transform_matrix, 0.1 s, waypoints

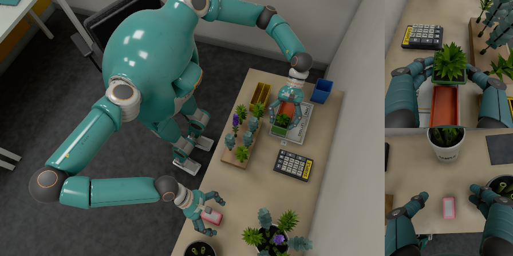R 461 -393 922, 59 6 -80, 9 -100 0, 80, tips 0 -49 145, 12 48 146, -12 48 146. L 522 44 880, 7 -71 -70, -99 -10 0, 53, tips 0 36 145, 12 -34 146, -12 -34 146. Base. Camera 565 -467 1854, -32 31 -89, 86 48 -14
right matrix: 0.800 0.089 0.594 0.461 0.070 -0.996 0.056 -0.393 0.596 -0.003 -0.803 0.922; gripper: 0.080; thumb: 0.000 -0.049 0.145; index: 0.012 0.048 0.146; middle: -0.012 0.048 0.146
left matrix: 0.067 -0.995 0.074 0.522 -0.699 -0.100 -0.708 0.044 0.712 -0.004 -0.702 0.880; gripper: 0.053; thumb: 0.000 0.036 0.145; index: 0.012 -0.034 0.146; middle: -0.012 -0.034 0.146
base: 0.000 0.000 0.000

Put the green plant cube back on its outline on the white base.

right matrix: 0.800 0.089 0.594 0.462 0.070 -0.996 0.056 -0.393 0.596 -0.003 -0.803 0.922
left matrix: 0.059 -0.996 0.070 0.526 -0.703 -0.091 -0.706 0.048 0.709 -0.007 -0.705 0.867; gripper: 0.039; thumb: 0.000 0.018 0.141; index: 0.012 -0.020 0.144; middle: -0.012 -0.020 0.144
base: 0.000 0.001 0.000
